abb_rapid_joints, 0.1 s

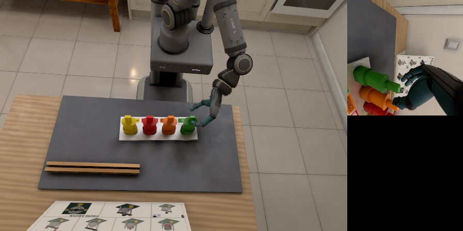R joints -35 14 -5 114 -73 56 54, 493 67 152, 10 -76 -65, 99 12 1, 38, tips 12 14 105, 20 65 105, 4 64 105. Torso joints 495. Base. Camera 805 -59 782, -44 8 -90, -2 100 10
MoveAbsJ [-35.4,13.6,-4.8,113.5,-73.3,55.5,53.6], vmax, fine, tool0;
g_MoveTo 38.0;
Set_thumb [12.0,14.0,104.6];
Set_index [19.9,64.9,105.5];
Set_middle [4.3,64.3,105.2];
Set_torso [495.0];
Set_base [0.0,0.0,0.0];

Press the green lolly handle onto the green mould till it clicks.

MoveAbsJ [-36.6,4.3,-3.4,118.0,-70.3,59.4,49.1], vmax, fine, tool0;
g_MoveTo 40.3;
Set_thumb [12.2,12.8,104.5];
Set_index [20.2,65.9,105.4];
Set_middle [4.5,65.6,104.9];
Set_base [0.1,0.1,0.0];
